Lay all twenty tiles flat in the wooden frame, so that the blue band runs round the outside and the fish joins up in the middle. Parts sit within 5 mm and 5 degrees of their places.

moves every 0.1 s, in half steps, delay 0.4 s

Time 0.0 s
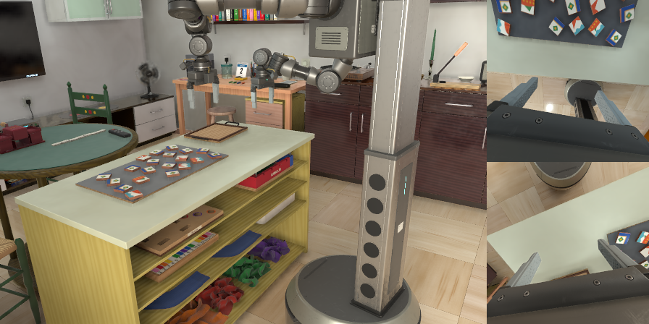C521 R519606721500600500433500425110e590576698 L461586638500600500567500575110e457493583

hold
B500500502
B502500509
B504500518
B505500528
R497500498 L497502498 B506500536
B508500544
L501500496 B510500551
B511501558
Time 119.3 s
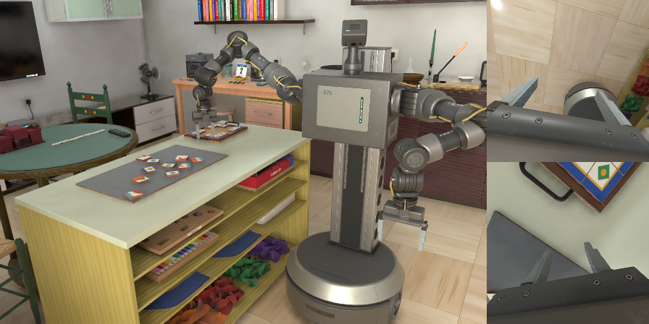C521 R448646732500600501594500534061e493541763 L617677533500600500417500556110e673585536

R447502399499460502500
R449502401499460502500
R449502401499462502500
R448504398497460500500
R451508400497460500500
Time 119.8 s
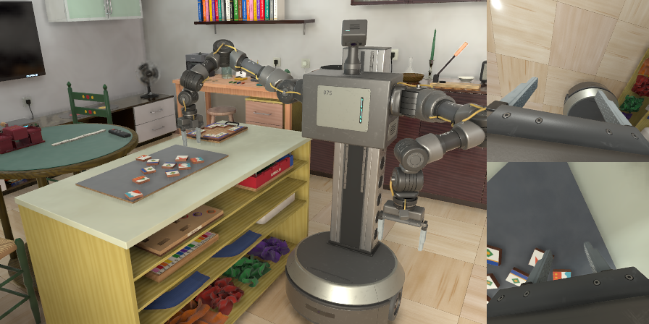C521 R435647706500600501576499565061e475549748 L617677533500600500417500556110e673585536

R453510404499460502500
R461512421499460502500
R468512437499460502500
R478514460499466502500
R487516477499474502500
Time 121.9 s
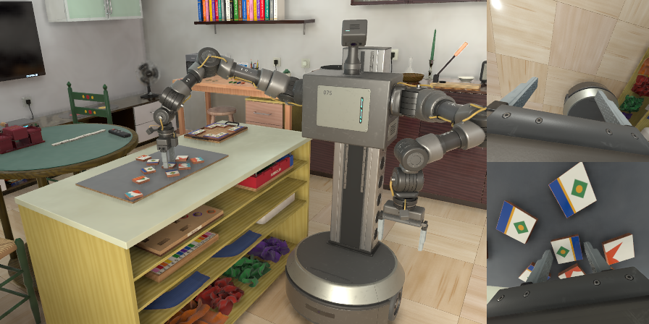C521 R416657669500600501521499598061e461554701 L617677533500600500417500556110e673585536

R500500500500500500460
R500500500500500500460
R500500500500500500490
R500500500500500500490
R500500500500500500490
hold
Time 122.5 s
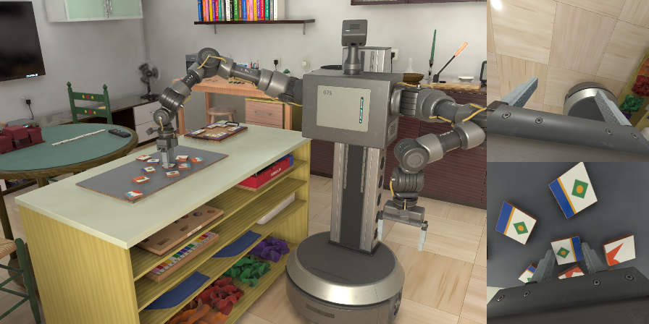C521 R416657669500600500521500598050e461554701 L617677533500600500417500556110e673585536

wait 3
R503488505
R507476513
R515470532
R524470557
R532476579500502500500
R540480595500504500500
R545486604
R545488604500504500500e535492604
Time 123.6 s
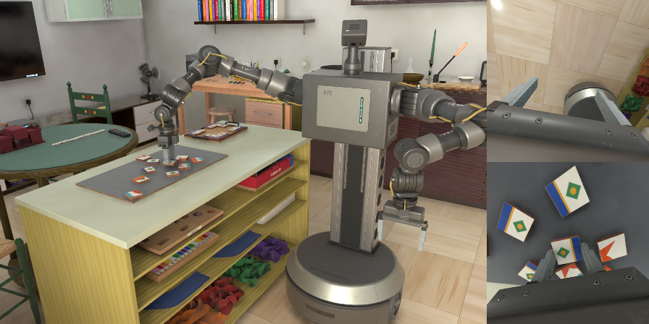C521 R417653672500600500521500598049e462551705 L617677533500600500417500556110e673585536

R545492604501504498500e541490596
R545492604501506498500e546488587
R546494606501508498500e552482579
R545494607501508498500
R544494606502508501500
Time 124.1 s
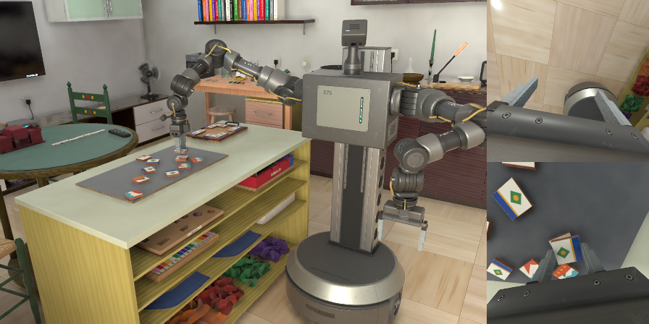C521 R427648696499600500524501597049e469547732 L617677533500600500417500556110e673585536

R544494606502510501500
R545496607501510498500
R545498607501510498500
R544498606500510500500
R545498604500510500500
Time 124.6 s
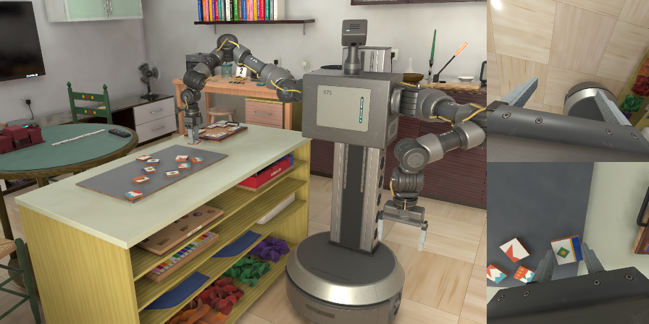C521 R438647723500600500530501595049e482543753 L617677533500600500417500556110e673585536

R546498606501510498500
R545498604501510498500
R542500605500510500500
R544500606502510501500
R546502606502508501500
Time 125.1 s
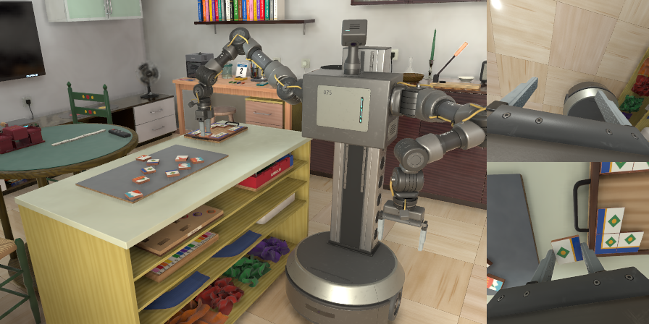C521 R450647751500600500538501592049e498537764 L617677533500600500417500556110e673584536

R545502604500508500500
R544502606500506500500
R542504605501506498500
R542506602503506500500
R540508595
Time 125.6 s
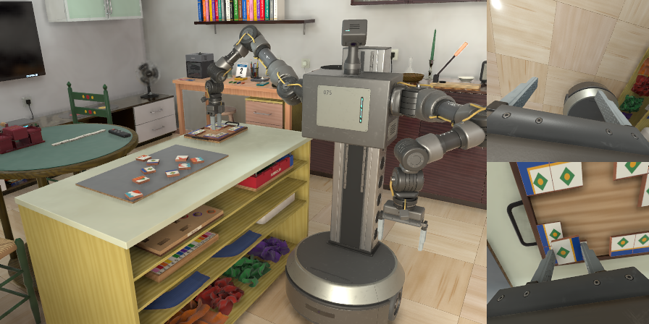C521 R462647778500600500546500589049e511535772 L617677533500600500417500556110e673584536

R535510581500504500500
R528512565
R518516542
R510516523
R504510511
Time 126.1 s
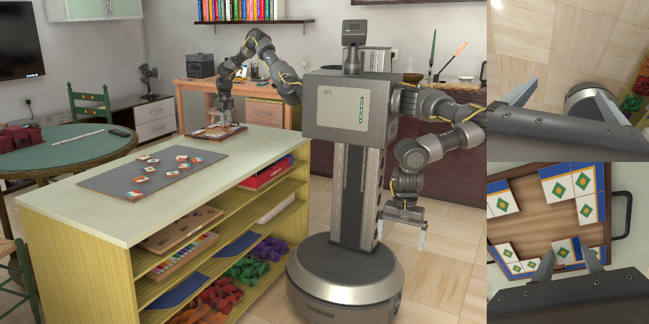C521 R473648805500600500551500586049e517539778 L617677533500600500417500556110e673584536

hold
hold
hold
R500502497
R500506497500502500500
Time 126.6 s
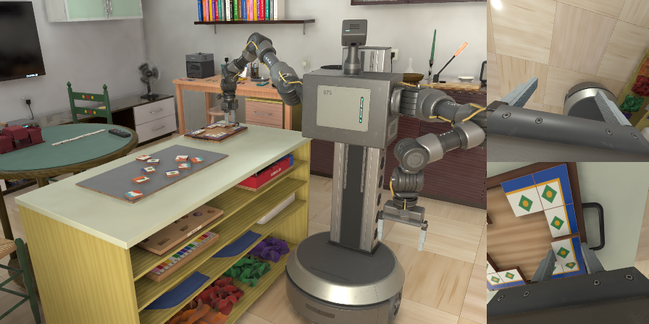C521 R477652815500600500552500586049e518544781 L617677533500600500417500556110e673584536

R501510498
R502514501
R500514503
R500510503
R502506501
R502504501
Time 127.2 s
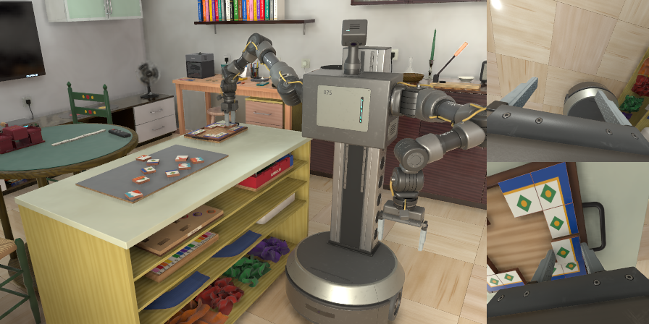C521 R477653815500600500552500585049e518544781 L617677533500600500417500556110e673584536

hold
hold
R502500501500500500512
hold
hold
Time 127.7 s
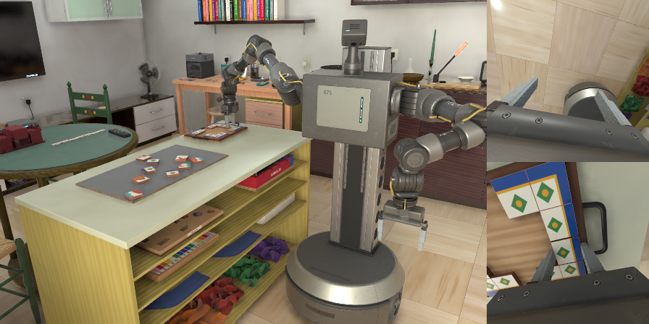C521 R477656815500600500552500585049e518546782 L617677533500600500417500556110e673584536

hold
hold
hold
R497490495
R496478486
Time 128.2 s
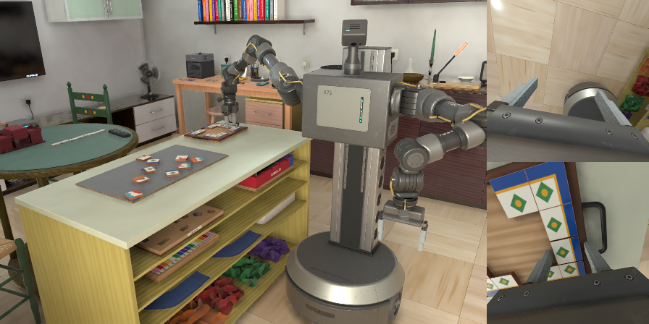C521 R477656816500600500552500585061e518546782 L617677533500600500417500556110e673584536

R489474466
R482476442500498500500
R475480419500496500500
R470482405500494500500
R467486397500492500500
R466490394500492500500e482484481
R465494393500490500500
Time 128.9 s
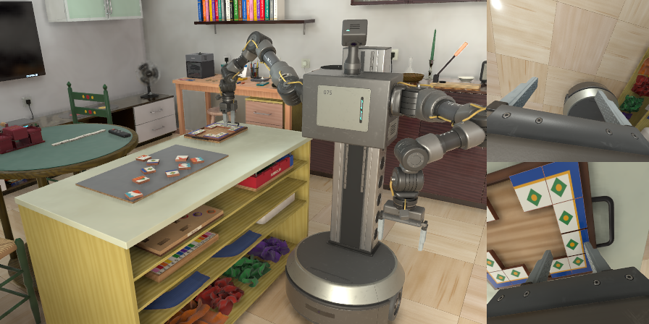C521 R475651809500600500552500585061e518541779 L617677533500600500417500556110e673584536

R465494393498488499500
R466494394498486499500
R466496394499484502500
R465496393499482502500
R465496393498480499500
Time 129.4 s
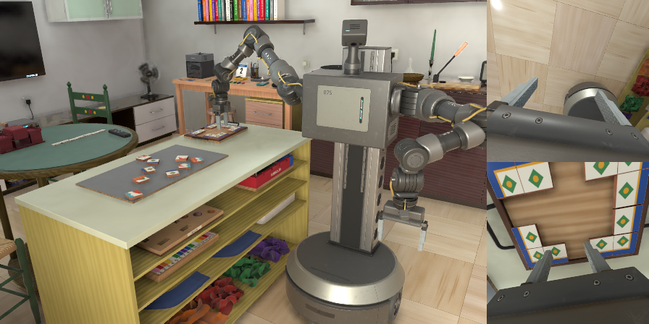C521 R467648782500600501546499589061e514535773 L617677533500600500417500556110e673585536

R466498391498478499500
R465498393500478500500
R466498394499478502500
R466498394499476502500
R466500394498476499500
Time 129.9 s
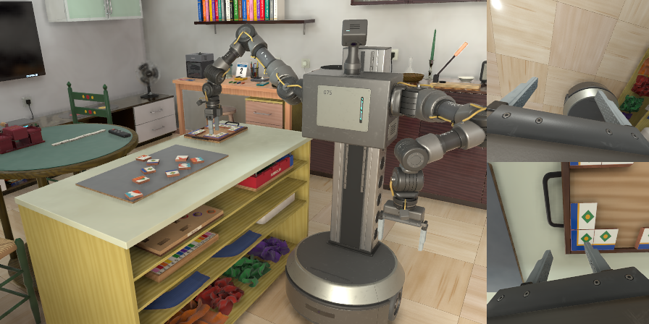C521 R458647755500600500532499595061e503534766 L617677533500600500417500556110e673584536

R465500393498476499500
R465502393500476500500
R465500393499476502500
R465500393499476502500
R465500393500476500500
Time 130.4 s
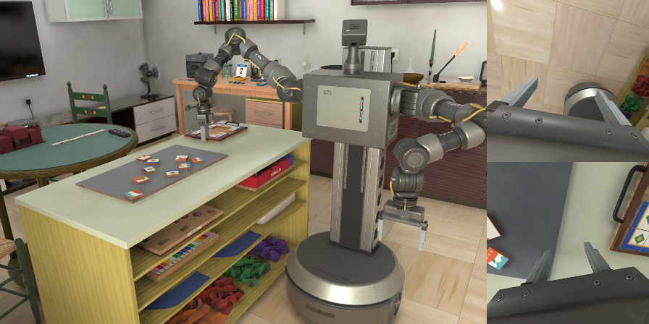C521 R449646727500600500511500599061e489537755 L617677533500600500417500556110e673584536

R465502393500478500500e453508412
R466502391499480502500e462498403
R466502391497482500500e469496397
R466502391497484500500
R464502390499486502500
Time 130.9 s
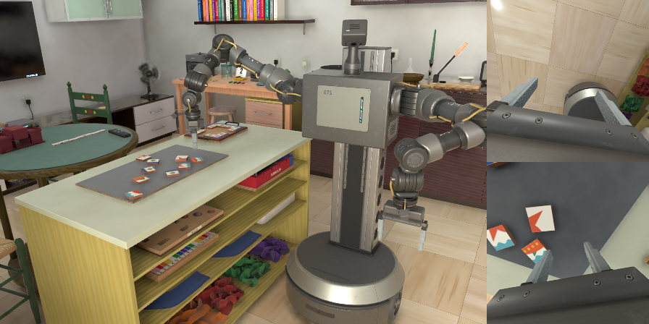C521 R440647699500600501490499599061e474543739 L617677533500600500417500556110e673584536

R465504393499486502500
R467508397499488502500
R469510404497490500500
R473510418497492500500
R478512434500494500500
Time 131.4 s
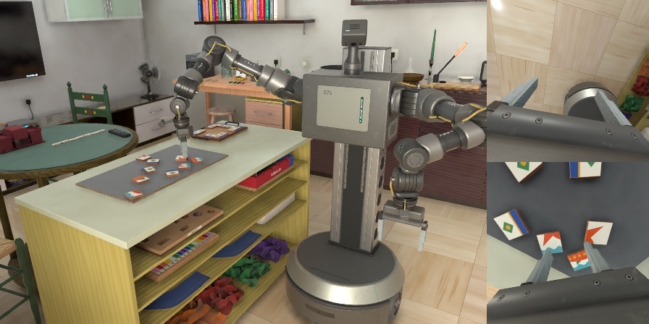C521 R431648671500600501475499597061e466543712 L617677533500600500417500556110e673584536

R487516459
R493516477499498502500
R496510492
hold
hold
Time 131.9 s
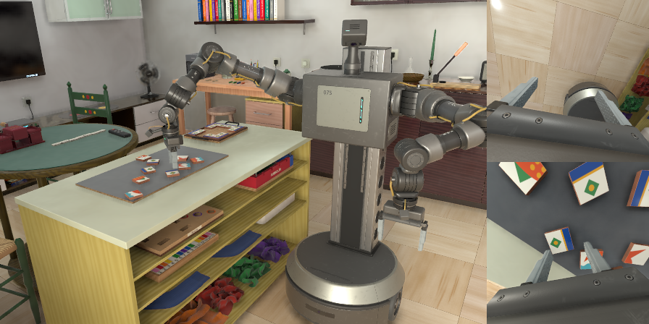C521 R424651648500600500466500594061e464548687 L617677533500600500417500556110e673584536

hold
R500506500500498500500
R502514501500496500500
R502518501
R502516501
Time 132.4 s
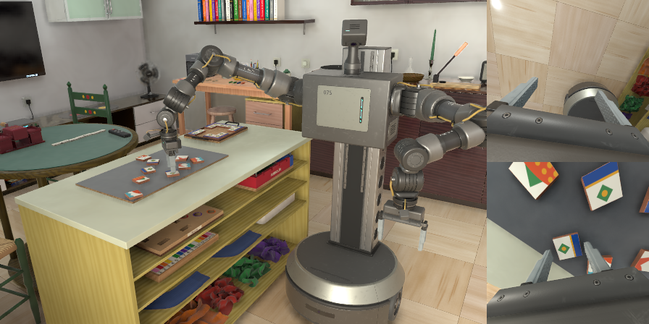C521 R423653645500600500465500594061e464550684 L617677533500600500417500556110e673584536

R500510500
R499506502
hold
hold
R500500500500500500460
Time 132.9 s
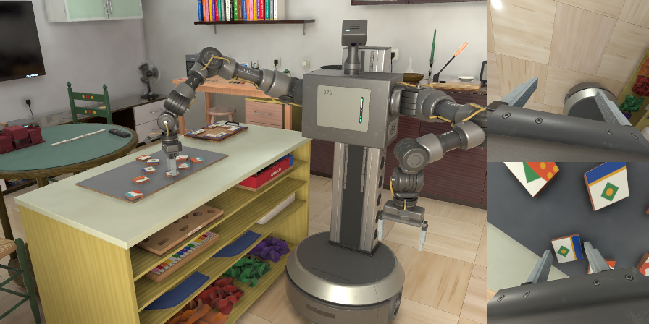C521 R423656645500600500464500593061e463552684 L617677533500600500417500556110e673585536

R501500498500500500460
R501500498500500500460
hold
R500500500500500500460
R499500502500500500490
R499500502500500500490
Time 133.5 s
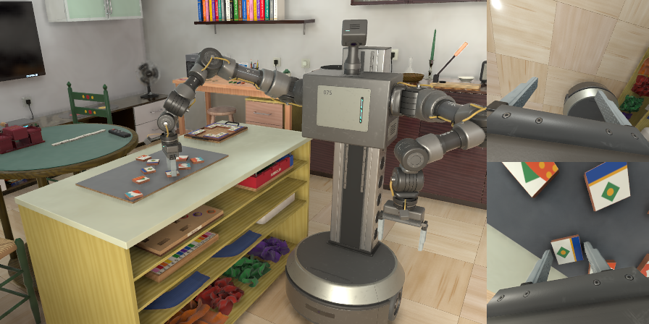C521 R423657645500600500464500593054e463552684 L617677533500600500417500556110e673585536

R502500501500500500490
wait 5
R501486506
R502474514
R504470537500498500500
R509472563
R510476590500498500500
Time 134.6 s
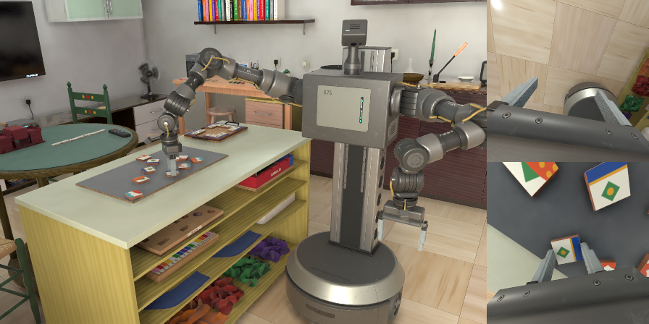C521 R423657645500600500464500593049e463552684 L617677533500600500417500556110e673585536

R514480605500496500500
R515486614501492498500
R515488614501492498500
R515490614501490498500
R515492616500488500500
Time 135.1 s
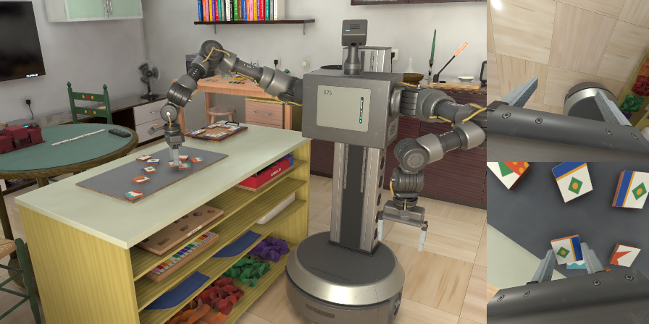C521 R425650660499600500462500593049e464546696 L617677533500600500417500556110e673585536

R515494616502486501500
R516496615503486500500
R516496615501484498500
R515496614500482500500
R513496615502482501500
